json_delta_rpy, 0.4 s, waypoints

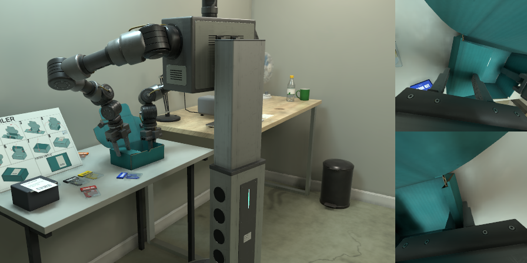R 442 17 21, -9 -2 -100, 16 -99 0, 9. L 408 208 77, 3 -24 -97, 16 -96 24, 52. Base. Camera -986 1016 568, 71 -66 -25, -68 -74 0

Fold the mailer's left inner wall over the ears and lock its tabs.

{"right": {"position": {"x": -0.6, "y": 0.8, "z": -4.4}, "rotation": {"roll": 0.1, "pitch": 0.3, "yaw": 0.0}, "grip": 0.07}, "left": {"position": {"x": 1.7, "y": 1.4, "z": -37.0}, "rotation": {"roll": 11.7, "pitch": 5.9, "yaw": -0.2}}}
